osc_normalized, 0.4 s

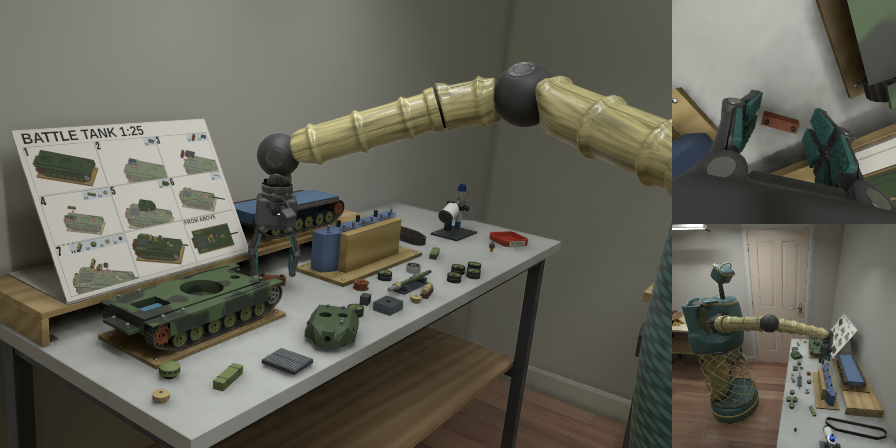R 938 -279 49, 0 0 -100, 76 65 0, 65. Camera 119 772 512, 52 -81 -26, -83 -55 7

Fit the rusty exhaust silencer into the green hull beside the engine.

[-0.003, -0.005, -0.130, 0.000, 0.000, 0.000, -0.16]
